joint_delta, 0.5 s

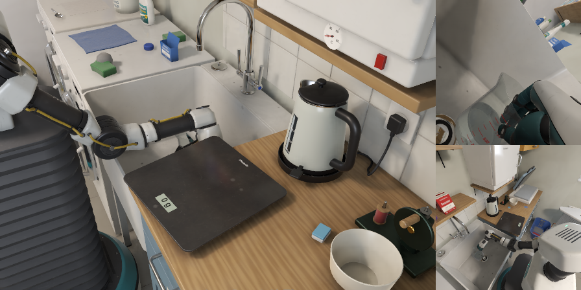R joints 38 0 55 57 -82 -99, 565 -51 716, 20 33 -92, -4 94 33, 0, tips 16 40 123, 20 56 124, 5 52 125, -12 54 121, -28 63 109. Torso joints 315. Camera 93 -1108 1605, 37 70 -61, 88 -47 0

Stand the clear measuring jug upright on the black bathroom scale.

R501501483506500498500t500527487i500485493m500489494r500497499l500499500 T540
